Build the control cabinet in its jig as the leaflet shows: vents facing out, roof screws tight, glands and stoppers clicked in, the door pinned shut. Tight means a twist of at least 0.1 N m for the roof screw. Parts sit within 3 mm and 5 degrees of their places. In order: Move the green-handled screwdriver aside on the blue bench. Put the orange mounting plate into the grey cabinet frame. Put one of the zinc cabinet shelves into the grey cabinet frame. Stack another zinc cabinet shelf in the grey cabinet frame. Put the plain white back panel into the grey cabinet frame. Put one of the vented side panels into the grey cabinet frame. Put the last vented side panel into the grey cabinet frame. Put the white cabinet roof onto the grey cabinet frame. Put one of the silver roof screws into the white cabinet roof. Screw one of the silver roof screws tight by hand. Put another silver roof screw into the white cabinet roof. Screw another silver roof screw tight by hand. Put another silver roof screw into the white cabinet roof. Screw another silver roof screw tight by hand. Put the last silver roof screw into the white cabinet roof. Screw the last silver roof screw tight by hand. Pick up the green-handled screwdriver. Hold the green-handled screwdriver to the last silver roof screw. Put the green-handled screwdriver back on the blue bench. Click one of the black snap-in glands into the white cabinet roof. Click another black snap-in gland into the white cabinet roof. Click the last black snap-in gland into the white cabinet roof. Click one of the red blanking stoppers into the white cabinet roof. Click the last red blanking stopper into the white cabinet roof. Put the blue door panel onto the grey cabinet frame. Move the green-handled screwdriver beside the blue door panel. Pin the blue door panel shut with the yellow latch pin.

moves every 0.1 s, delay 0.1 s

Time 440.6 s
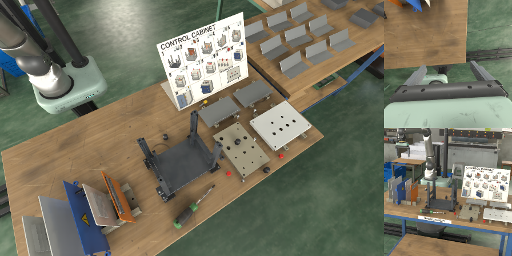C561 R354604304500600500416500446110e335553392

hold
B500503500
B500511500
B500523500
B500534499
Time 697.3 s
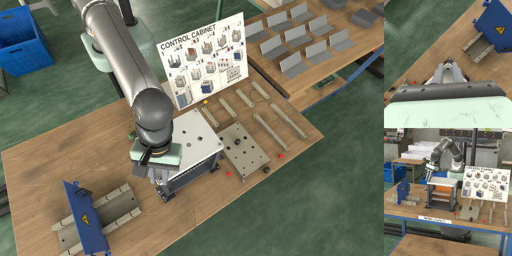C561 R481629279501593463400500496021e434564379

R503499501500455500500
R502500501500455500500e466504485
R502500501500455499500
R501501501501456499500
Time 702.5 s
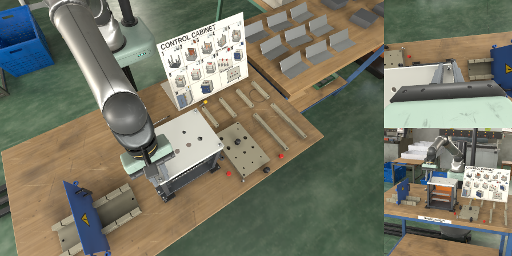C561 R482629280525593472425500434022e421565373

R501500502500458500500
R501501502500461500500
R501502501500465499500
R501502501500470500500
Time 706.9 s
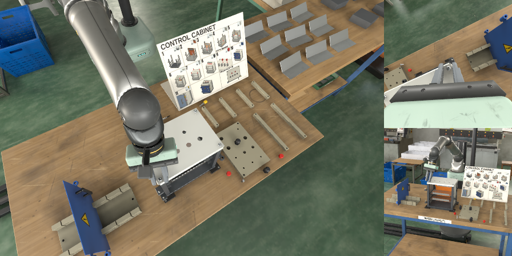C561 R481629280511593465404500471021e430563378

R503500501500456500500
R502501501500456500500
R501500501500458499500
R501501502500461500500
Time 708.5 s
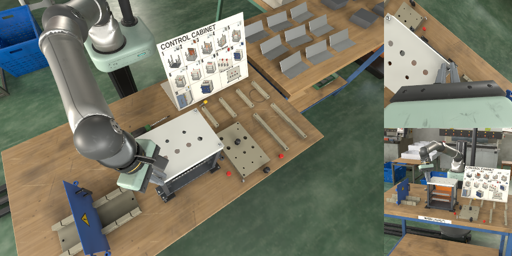C561 R482629280536593488468500405009e419575367

R499501499500530500500
R499501499500532500500
R499501499501533500500
R499501499501534500500e514489512
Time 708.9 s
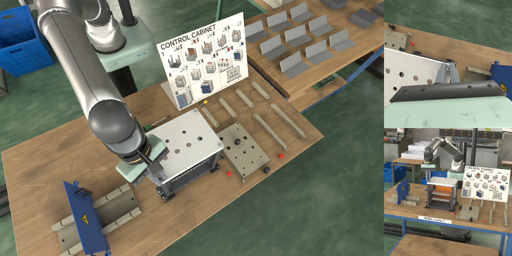C561 R482629280526593472428500431009e421565373

R499501500501535500500
R498501500501536500500
R498501500501536500500
R498501500501535500500
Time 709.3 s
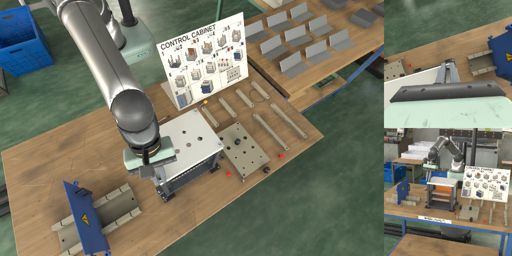C561 R481629279511593464404500472009e427563377

R498501501500534501500
R499501501500533501500
R499501501500531500500
R499501501501528500500
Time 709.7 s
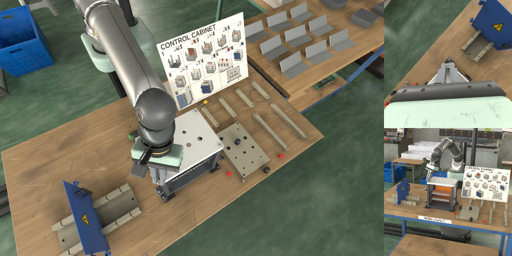C561 R480629279489593464404500529009e440570378

R499501501501525500500
R499501501500522500500
R500501501500513500500
R500501501500505500500
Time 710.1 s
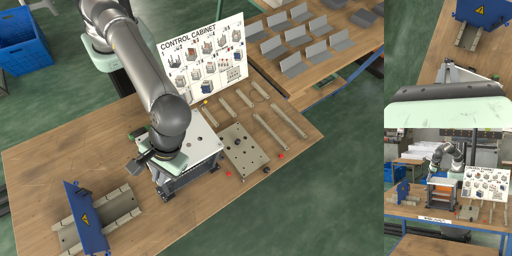C561 R480629280479593469417500556009e445580376

hold
hold
R501501501500499500514
R501501501500499500507
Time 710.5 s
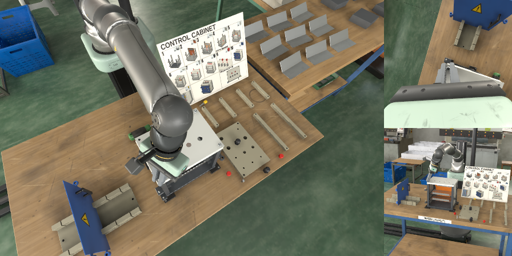C561 R480629280479593469418500557009e446582375

hold
hold
R500499500500498500505
R501499499500487500500
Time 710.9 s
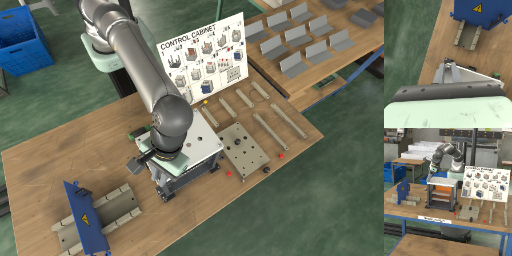C561 R480630280479593469418500557018e446581375

R501499499500474500500
R501498500500466500500
R502499500500462500500
R503499500501460500500
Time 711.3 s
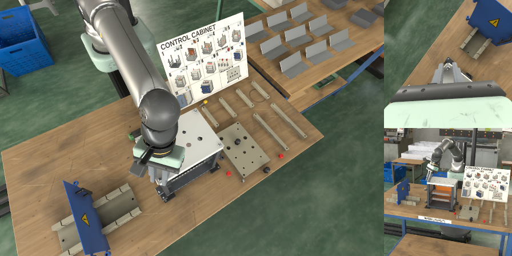C561 R481629279493593463402500519021e440569379

R502499500501458499500e466487493
R502499500500456499500
R502500501500455500500
R503500502500455500500
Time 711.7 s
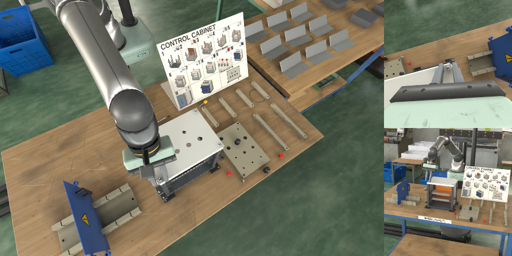C561 R482629280517593467411500455021e427563377

R501501501500456499500
R500500501500458499500
R501501501500461500500
R502502502500464500500
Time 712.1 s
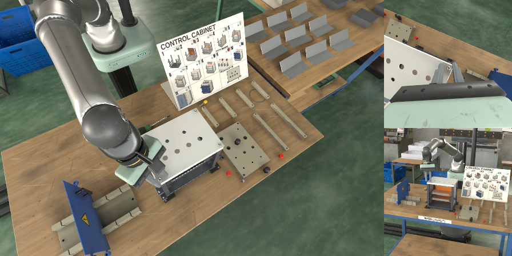C561 R482629280534593484457500410021e418570370

R501502502500469500500
R500501501500482500500
R500501501500494500479
hold
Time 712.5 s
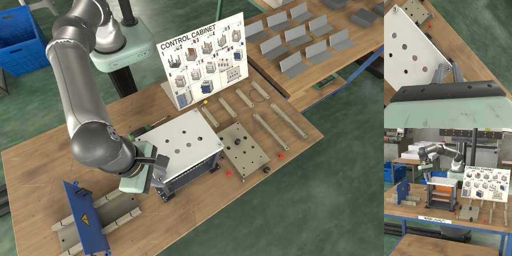C561 R483629281538593497492500400019e422584364

hold
hold
R500500500500502500500
R500500500500510500500
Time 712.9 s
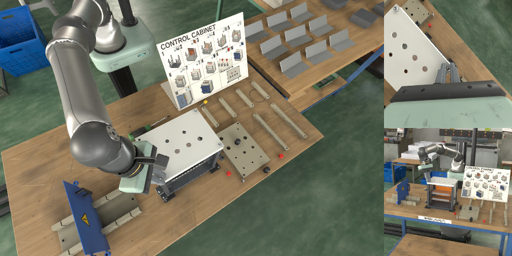C561 R482629281538593497492500400010e422584364

R500500499501519500500
R500500499501524500500
R500500499500527500500
R499500499500530500500
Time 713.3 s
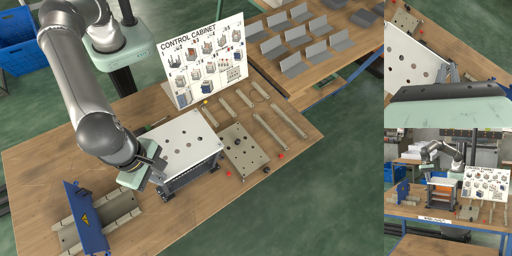C561 R482629280535593486463500407010e418575367

R499500499501532500500
R499500499501533501500e510485512
R499500500501535501500
R499500500500536500500
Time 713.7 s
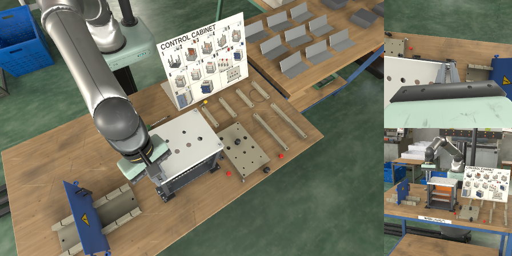C561 R482629280522593470419500442010e422564374

R498500500500536500500
R498500500501535500500
R498500501501535500500
R499500501500534500500
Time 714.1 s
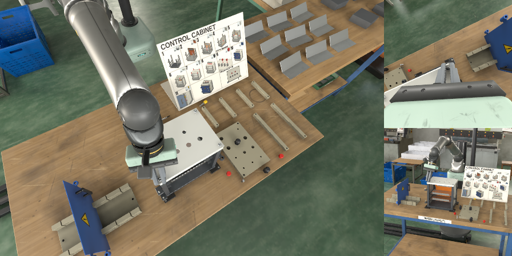C561 R481629279506593463401500485010e430563378

R499500501500533500500
R499500501500531500500
R499500501500528500500
R499500501500525500500
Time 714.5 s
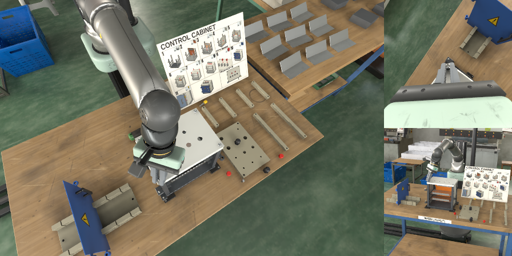C561 R480629279488593465406500534010e440570378

R499500501500522500500
R500500501500513500500
hold
hold
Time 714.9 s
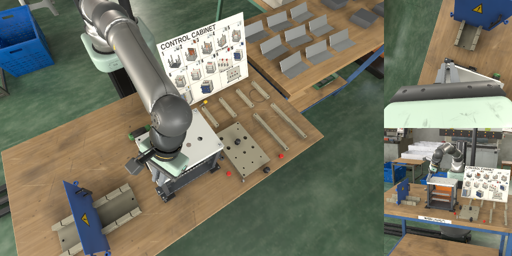C561 R480629280479593469418500557010e446580376

R501500501500500500514
R501500501500500500507
R500500500500498500500
R500499499500487500505
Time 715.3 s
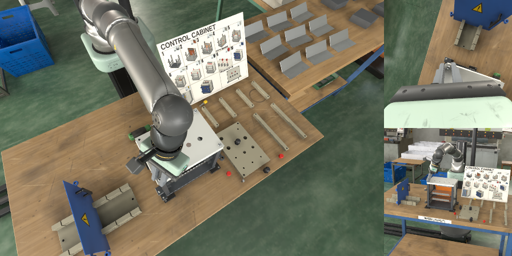C561 R480630280479593469417500556017e446581376

R501499499500474500500
R501498500500466500500
R502499500500463500500
R503499500500460500500
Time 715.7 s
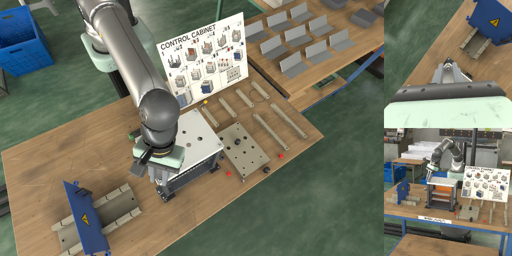C561 R481629279493593463402500519022e440569379

R503499500500457500500
R502499500501455500500e465496489
R502500501501455500500
R501501501500456499500
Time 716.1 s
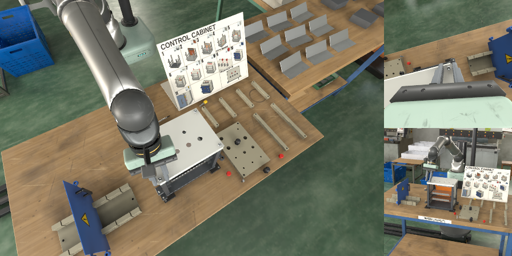C561 R482629280517593467411500455022e427563377

R502501502500456499500
R501500501500458500500
R501501501500461500500
R501501502500464500500
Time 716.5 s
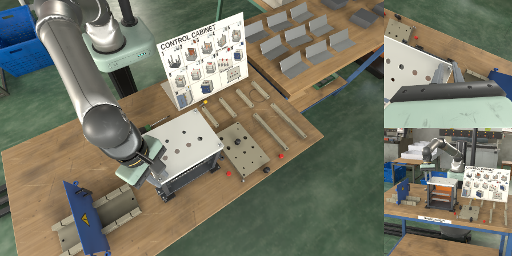C561 R483629280535593486463500407022e418574368

R500501502500469500500
R501502501500482500500
R501502500500494500479
hold
